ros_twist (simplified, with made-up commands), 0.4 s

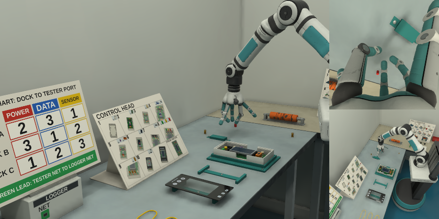R 548 -305 84, 1 0 -100, 79 -61 1, 30, tips 0 -23 147, 111 -36 131, 13 19 146, -14 19 146, -113 -37 129. Base. Camera 243 1524 616, 33 -91 -25, -94 -34 -3

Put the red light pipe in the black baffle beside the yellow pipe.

twist: {linear: {x: 0.020, y: -0.275, z: -0.039}, angular: {x: 0.02, y: 0.02, z: -0.41}}
gripper: {position: 0.030}
thumb: {thumb_x: 0.000, thumb_y: 0.000, thumb_z: 0.000}
index: {index_x: 0.000, index_y: 0.000, index_z: 0.000}
middle: {middle_x: 0.000, middle_y: 0.000, middle_z: 0.000}
ring: {ring_x: 0.000, ring_y: 0.000, ring_z: 0.000}
little: {little_x: 0.000, little_y: 0.000, little_z: 0.000}
cmd_vel: {linear: {x: 0.000, y: 0.000}, angular: {z: 0.000}}
